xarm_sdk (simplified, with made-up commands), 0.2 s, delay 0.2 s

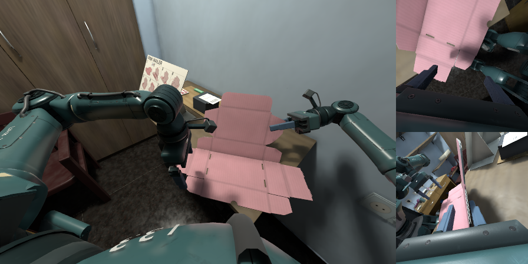R 555 -133 132, -19 92 -34, 91 4 -40, 35. L 324 121 102, 5 -14 -99, -98 -19 -2, 110. Base. Camera 111 23 436, 73 21 -65, 28 -96 0
right.set_servo_cartesian([555.4, -133.3, 131.6, -130.3, -58.1, 47.2])
right.set_gripper_position(267)
left.set_servo_cartesian([324.0, 120.8, 102.0, -178.7, -8.4, -79.5])
left.set_gripper_position(847)
base.move(0.0, 0.0, 0.0)

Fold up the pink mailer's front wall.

right.set_servo_cartesian([564.4, -170.4, 138.4, -149.9, -57.8, 58.4])
right.set_gripper_position(375)
left.set_servo_cartesian([324.2, 40.3, 80.6, -165.4, -9.4, -89.1])
left.set_gripper_position(786)
base.move(0.1, -0.2, 0.0)
